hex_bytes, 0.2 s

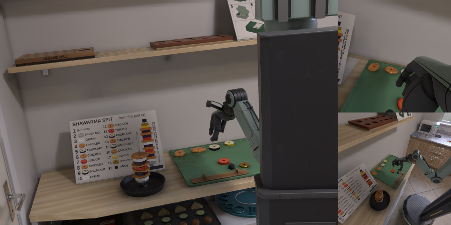R 139 563 1510, -35 93 4, 3 -3 100, 36, tips 19 19 137, 20 95 139, 8 53 90, -13 48 79. Base. Camera 1617, -3 28 96, 100 9 0

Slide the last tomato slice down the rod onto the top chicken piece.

69C8FC92B800800800ADA800800800800800800800800800800800800800800800
